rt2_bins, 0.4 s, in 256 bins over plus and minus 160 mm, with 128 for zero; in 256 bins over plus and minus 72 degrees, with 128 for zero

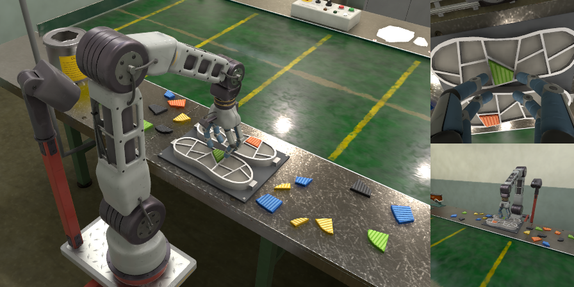R 665 -30 59, 0 0 -100, 13 99 0, 47, tips 18 -31 146, 18 32 147, -18 26 145, -18 -26 145. Camera -170 -614 879, 63 46 -62, 60 -80 2

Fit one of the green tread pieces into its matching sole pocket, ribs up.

0 128 128 129 128 128 128 158 128 128 128 128 126 128 128 129 128 128 127 128
